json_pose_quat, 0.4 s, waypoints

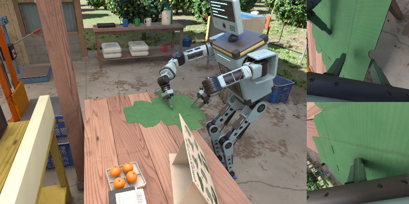R 540 10 16, -13 61 -78, 18 -76 -62, 0. L 361 41 15, 71 1 -71, -71 0 -71, 60. Base. Camera 1030 1335 835, -22 -85 -48, -97 25 0
{"right": {"position": [0.540, 0.010, 0.016], "rotation": [0.327, -0.939, -0.105, 0.033], "gripper": 0.000}, "left": {"position": [0.361, 0.041, 0.015], "rotation": [0.275, -0.655, 0.651, -0.267], "gripper": 0.060}, "base": [0.000, 0.000, 0.000]}

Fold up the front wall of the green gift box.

{"right": {"position": [0.540, 0.009, 0.009], "rotation": [0.322, -0.941, -0.104, 0.034]}, "left": {"position": [0.393, 0.042, 0.058], "rotation": [0.213, -0.681, 0.671, -0.202], "gripper": 0.058}}
